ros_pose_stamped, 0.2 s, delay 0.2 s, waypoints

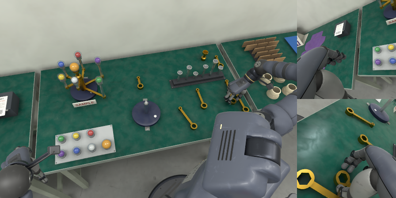R 244 -514 22, -10 4 -99, 39 92 0, 34, tips 15 23 124, 24 72 125, 6 72 125, -10 40 65, -22 39 59. L 473 382 311, 0 0 -100, -100 0 0, 96, tips 15 12 123, 21 -106 124, 4 -106 125, -13 -107 122, -28 -104 102. Base. Camera 98 242 1008, 39 -36 -85, -67 -74 1
right_pose: {position: {x: 0.2438, y: -0.5139, z: 0.0223}, orientation: {x: -0.200, y: -0.978, z: -0.010, w: 0.054}}
right_gripper: {position: 0.0339}
right_thumb: {thumb_x: 0.0151, thumb_y: 0.0232, thumb_z: 0.1239}
right_index: {index_x: 0.0236, index_y: 0.0719, index_z: 0.1252}
right_middle: {middle_x: 0.0060, middle_y: 0.0724, middle_z: 0.1250}
right_ring: {ring_x: -0.0099, ring_y: 0.0403, ring_z: 0.0651}
right_little: {little_x: -0.0216, little_y: 0.0394, little_z: 0.0590}
left_pose: {position: {x: 0.4729, y: 0.3818, z: 0.3115}, orientation: {x: 0.707, y: -0.707, z: 0.000, w: 0.000}}
left_gripper: {position: 0.0960}
left_thumb: {thumb_x: 0.0151, thumb_y: 0.0120, thumb_z: 0.1231}
left_index: {index_x: 0.0211, index_y: -0.1057, index_z: 0.1242}
left_middle: {middle_x: 0.0040, middle_y: -0.1062, middle_z: 0.1253}
left_ring: {ring_x: -0.0125, ring_y: -0.1069, ring_z: 0.1215}
left_little: {little_x: -0.0281, little_y: -0.1044, little_z: 0.1022}
base: {forward: 0.0000, left: 0.0000, turn_left: 0.000}

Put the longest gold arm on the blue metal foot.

right_pose: {position: {x: 0.2431, y: -0.5152, z: 0.0164}, orientation: {x: -0.200, y: -0.978, z: -0.010, w: 0.054}}
right_gripper: {position: 0.0318}
right_thumb: {thumb_x: 0.0151, thumb_y: 0.0211, thumb_z: 0.1239}
right_index: {index_x: 0.0236, index_y: 0.0675, index_z: 0.1252}
right_middle: {middle_x: 0.0060, middle_y: 0.0684, middle_z: 0.1249}
right_ring: {ring_x: -0.0099, ring_y: 0.0403, ring_z: 0.0663}
right_little: {little_x: -0.0207, little_y: 0.0387, little_z: 0.0591}
left_pose: {position: {x: 0.4726, y: 0.3823, z: 0.3114}, orientation: {x: 0.707, y: -0.707, z: 0.000, w: 0.000}}
base: {forward: 0.0002, left: 0.0000, turn_left: 0.000}
